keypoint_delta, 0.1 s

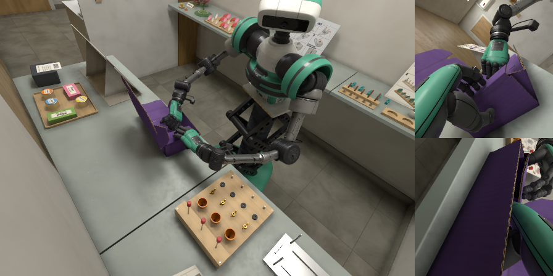R -126 741 736, -64 69 -34, 46 -1 -89, 59, tips 14 -4 124, 15 98 125, 6 43 74, -10 40 66, -22 39 59. L -29 694 619, -48 78 41, 44 62 -66, 46, tips 15 -26 123, 21 -88 125, 4 -87 125, -12 -80 121, -27 -82 110. Base. Camera 1574, 8 73 68, 99 -11 0

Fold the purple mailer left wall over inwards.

R496512502513506483500502509t522505500i500500500m500500500r500500499l500500499 L496507502502497499512518484t500500501i500504501m500505500r500501500l500500500 B500500500
